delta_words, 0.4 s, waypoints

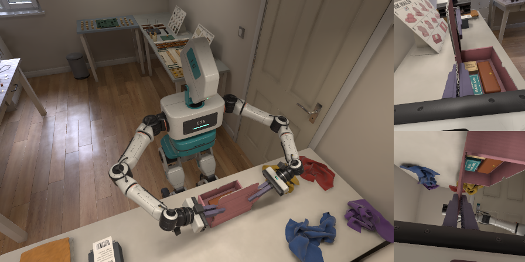R 125 888 435, 82 42 38, -42 1 91, 8. L 265 900 495, -82 42 -38, -42 0 91, 3. Base. Camera 1054, 1 69 72, 100 -2 0

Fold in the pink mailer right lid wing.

R right 5 away 1 tipaway 0 close 8 L right 26 up 6 away 15 tipaway 1 ccw 1 open 31 B500500500
